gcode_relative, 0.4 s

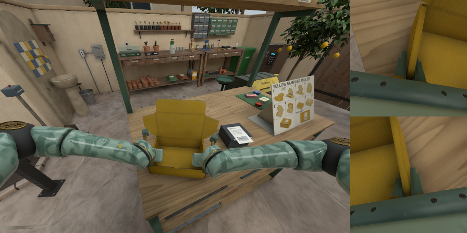R 482 -128 25, 54 -5 -84, -9 -100 0, 9. L 512 100 26, 56 -4 -83, -9 -100 -1, 9. Base. Head 0 37. Camera 175 0 513, 80 0 -60, 0 -100 0

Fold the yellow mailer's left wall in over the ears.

T1 G91 G1 X9.4 Y-4.6 Z11.5 A0.3 B0.2 C0.9 S7.3
T2 G91 G1 X5.4 Y-3.5 Z1.4 A0.0 B-0.2 C1.4 S7.2
